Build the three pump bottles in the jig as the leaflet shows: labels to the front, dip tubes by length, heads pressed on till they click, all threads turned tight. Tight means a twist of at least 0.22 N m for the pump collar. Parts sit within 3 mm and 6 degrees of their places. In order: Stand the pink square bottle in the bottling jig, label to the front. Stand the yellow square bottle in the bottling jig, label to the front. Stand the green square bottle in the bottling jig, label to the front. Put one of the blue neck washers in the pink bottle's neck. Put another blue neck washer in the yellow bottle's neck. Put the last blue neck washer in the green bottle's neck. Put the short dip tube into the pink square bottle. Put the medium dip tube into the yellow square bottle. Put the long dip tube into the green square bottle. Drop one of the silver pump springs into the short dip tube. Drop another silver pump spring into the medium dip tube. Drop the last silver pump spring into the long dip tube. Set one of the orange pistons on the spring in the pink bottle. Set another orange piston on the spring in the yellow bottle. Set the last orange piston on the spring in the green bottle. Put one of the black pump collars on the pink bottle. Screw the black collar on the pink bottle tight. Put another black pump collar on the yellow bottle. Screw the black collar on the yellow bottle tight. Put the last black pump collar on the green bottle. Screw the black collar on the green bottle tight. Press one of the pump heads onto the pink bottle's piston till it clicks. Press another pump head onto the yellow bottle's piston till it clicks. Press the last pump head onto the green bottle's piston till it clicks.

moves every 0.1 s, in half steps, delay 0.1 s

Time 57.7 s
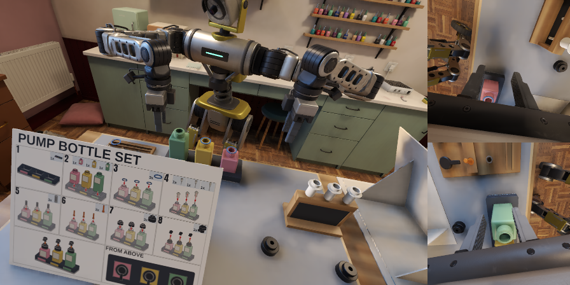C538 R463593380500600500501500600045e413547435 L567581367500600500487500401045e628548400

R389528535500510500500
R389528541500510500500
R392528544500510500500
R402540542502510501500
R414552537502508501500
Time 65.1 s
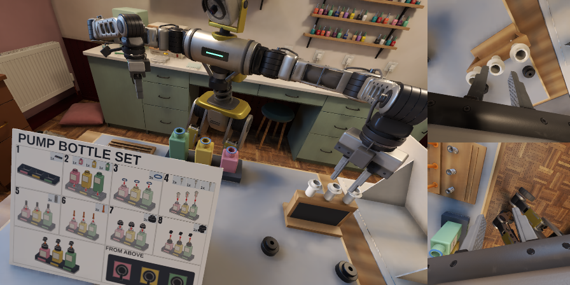C538 R437584420500600500462500593045e392546473 L592586328500600500561500421034e622546392

R414494579
R414494579
R416494578
R422494573
R429494565
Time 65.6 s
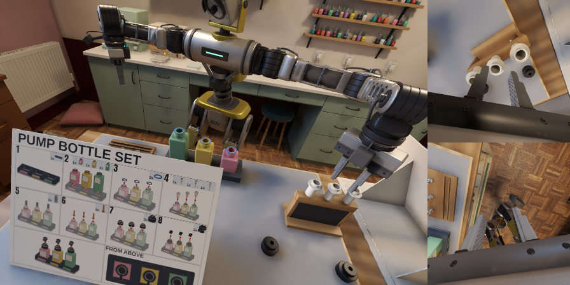C538 R414582441500600500462500592045e393548507 L592586328500600500561500420034e622546392

R446496549
R465498531
R485500514
R496500505500500500500
hold
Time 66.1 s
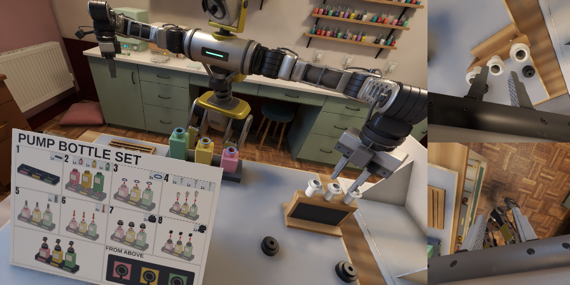C538 R406581449500600500462500592045e396548517 L592586328500600500561500420034e622546392

hold
L496512505
L492524509
L493528508
L497522503
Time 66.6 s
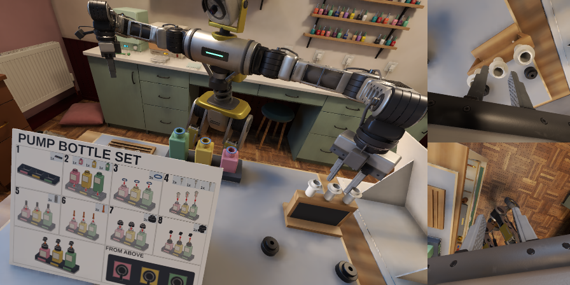C538 R406581449500600500462500593045e396548517 L591590330500600500561500420034e623547393

L500512500
hold
hold
L500500500500500500484
hold
hold
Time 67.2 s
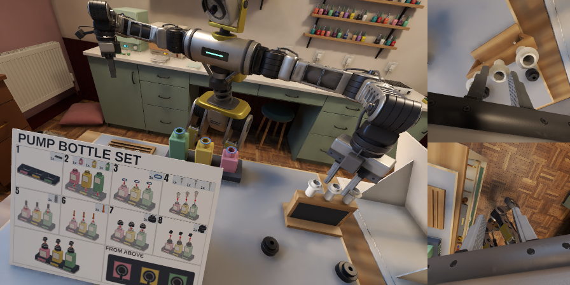C538 R406581449500600500462500593045e396548517 L591592330500600500561500420020e623547393

hold
hold
L500500500500500500497
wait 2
L500478500
L500450500
L499420502
L497402503500502500500
